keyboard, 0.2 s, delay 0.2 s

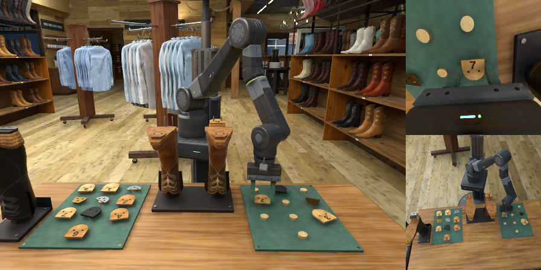R 205 476 845, 0 100 0, -99 0 16, 52. Base. Camera 1209, 0 28 96, 100 1 0

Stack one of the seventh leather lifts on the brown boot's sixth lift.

> a6 r44 w4 x10
